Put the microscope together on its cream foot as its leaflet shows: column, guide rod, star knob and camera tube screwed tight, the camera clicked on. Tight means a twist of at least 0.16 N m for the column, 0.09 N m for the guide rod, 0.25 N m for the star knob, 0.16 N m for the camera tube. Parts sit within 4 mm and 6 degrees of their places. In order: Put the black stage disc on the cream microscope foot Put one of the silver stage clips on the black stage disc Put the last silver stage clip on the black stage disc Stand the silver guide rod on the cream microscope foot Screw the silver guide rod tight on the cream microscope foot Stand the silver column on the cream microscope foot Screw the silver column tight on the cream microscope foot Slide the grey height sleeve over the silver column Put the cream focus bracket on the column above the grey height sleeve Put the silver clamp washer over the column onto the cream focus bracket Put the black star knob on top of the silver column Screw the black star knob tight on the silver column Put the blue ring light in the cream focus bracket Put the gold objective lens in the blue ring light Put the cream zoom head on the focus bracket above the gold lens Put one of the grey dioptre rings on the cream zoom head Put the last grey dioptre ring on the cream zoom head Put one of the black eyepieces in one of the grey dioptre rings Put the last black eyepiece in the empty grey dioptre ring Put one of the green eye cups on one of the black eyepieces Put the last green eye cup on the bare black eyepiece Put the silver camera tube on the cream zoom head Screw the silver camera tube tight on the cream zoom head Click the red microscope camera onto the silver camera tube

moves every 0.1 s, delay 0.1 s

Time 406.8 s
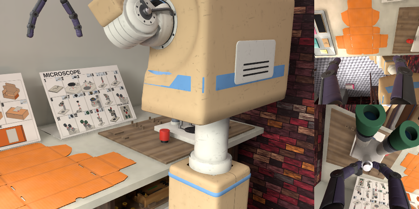C514 R537531570499600500446500416020t500482645i500519645e591452576 L428503475500600500571500571126t500575646i500426647e448435423

R500499498500559500500
R500499498500558501500
R500499499500558501500e498502502
R500499499500559501500
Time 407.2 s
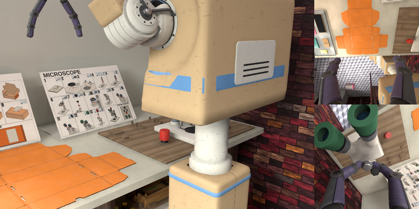C514 R537531570500600501401500483020t500482645i500519645e591450575 L428503475500600500571500571126t500575646i500426647e449435423

R500499499500557501500
R500499499500552501500e498503502
R500499499499542500500
R500499499500526500500
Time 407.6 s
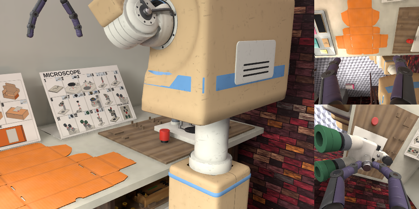C514 R537531570500600501417499555020t500482645i500519646e590451576 L428503475500600500571500571126t500575646i500426647e449435423

hold
hold
hold
R500499499500498500500t500514494i500478491
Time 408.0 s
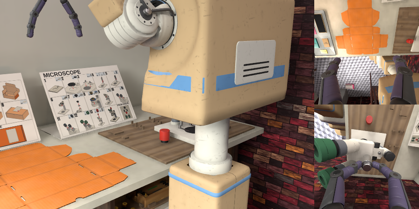C514 R537531570500600501426499567020t500482645i500519646e590452576 L428503475500600500571500571126t500575646i500426647e449435423

R500499499500495500500t500500501i500499500
R501500499500489500500t500498500i500502500
R501500499500482500500t500497500i500504500
R501500499500473500500t500494499i500506500e500498498
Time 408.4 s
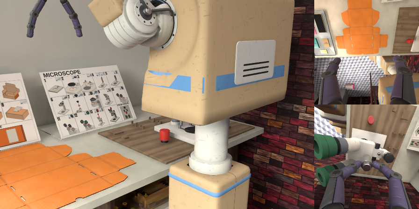C514 R537531570500600501419500559026t500479646i500521646e590452576 L428503475500600500571500571126t500575646i500426647e449435423

R501499499500465500500t500494500i500506501
R501498499500456500500i500503500
R500498499500449500500i500501500
R500499499500446499500e498496498
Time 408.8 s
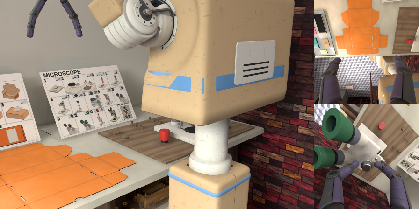C514 R537532570500600500400500510037t500473646i500526646e591451576 L428503475500600500571500571126t500575646i500426647e449436423

R501499498501445499500
R501498498501444500500
R501499499500445500500e499498498
R501499499500445499500
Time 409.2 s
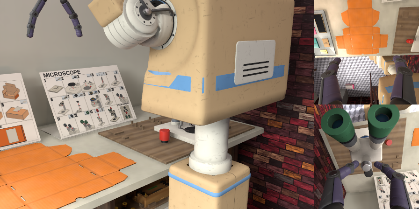C514 R537531570499600501422500437037t500473646i500526646e591450575 L428503475500600500571500571126t500575646i500426647e449435423

R501499499500444499500
R500498499500444500500e498497498
R500499499500444500500
R501498499501444500500
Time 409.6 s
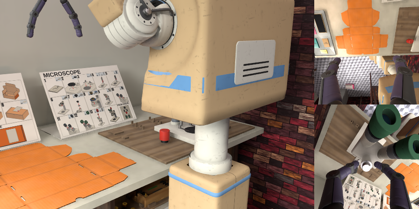C514 R537532570500600500490500400037t500473646i500526646e591449574 L428503475500600500571500571126t500575646i500426647e449435423

R501499499501445500500e499497497
R501499499500444500500
R501499499500445499500
R501499499500444500500
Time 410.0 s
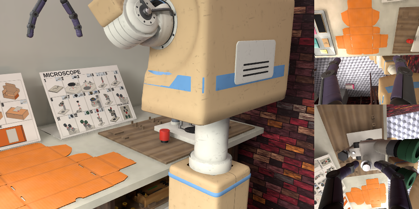C514 R537532570500600500563500422037t500473646i500526646e591448573 L428503475500600500571500571126t500575646i500426647e449435423

R500499499501444500500e498503503
R500498499501444500500
R501498499500445500500
R501499499500445499500
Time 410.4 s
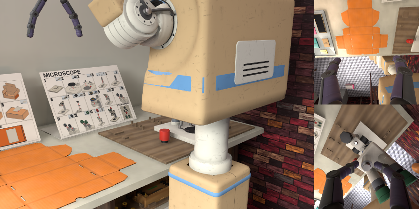C514 R537531570500600501599500489037t500473646i500526646e591448574 L428503475500600500571500571126t500575646i500426647e449435423

R501499499500444500500e498497497
R501499499500445500500
R501498498500444500500
R501499498501444500500e498504503
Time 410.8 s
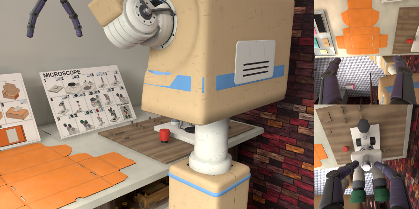C514 R537532570500600500578500563037t500473646i500526646e591448573 L428503475500600500571500571126t500575646i500426647e449435423

R500499499501443500500
R500499500500445500500
R501499499500446499500
R501499499500451499500
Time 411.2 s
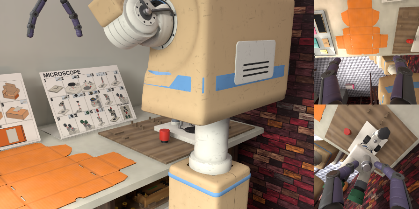C514 R537532570500600500511500599037t500473646i500526646e591448573 L428503475500600500571500571126t500575646i500426647e449435423

R501499499500459500500
R501498499500475500500
hold
hold
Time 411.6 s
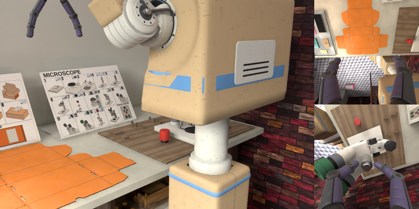C514 R537532570500600501463499593037t500473646i500526646e591448573 L428503475500600500571500571126t500575646i500426647e449435423

R500499499
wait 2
R501499499500502500500t500505500i500496500
R501499499500504500500
R501499498500509500500t500505500i500496500
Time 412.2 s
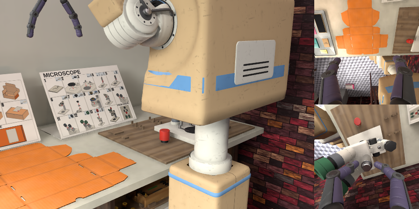C514 R537532570500600501464500593035t500474646i500526646e591448573 L428503475500600500571500571126t500575646i500426647e449435423

R500498498500514500500t500505500i500496500e499498499
R501499499500524500500t500504500i500496500
R501499499500534501500t500499500i500501500
R500499499500544501500t500510496i500485495
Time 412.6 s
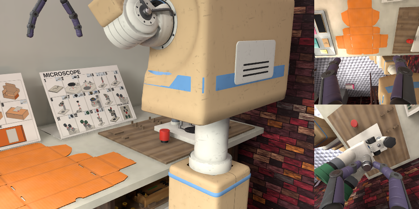C514 R537532570500600500484500599025t500480646i500522646e591448573 L428503475500600500571500571126t500575646i500426647e449435423

R500499499500552500500t500521491i500471487e498501501
R501499499500555500500t500528486i500461478
R501498499500556500500i500463479
R501498499500556501500t500527486i500462479
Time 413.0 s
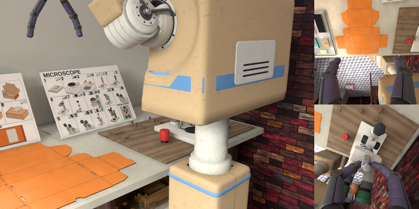C514 R537532570500600500550500587021t500481645i500519646e591449574 L428503475500600500571500571126t500575646i500426647e449436423

R501498499500556501500e498501501
R501498498500556500500
R501498498500556500500
R501498499500556500500
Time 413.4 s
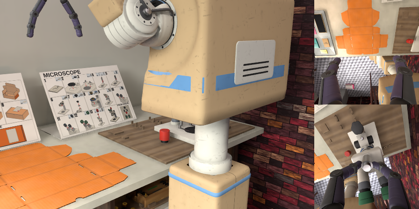C514 R537532570500600500597500525021t500482645i500519646e591450575 L428503475500600500571500571126t500575646i500426647e449435423

R501498499500555500500e498501501
R501498498500555501500
R500498498500555501500
R500498498500556500500e498497498
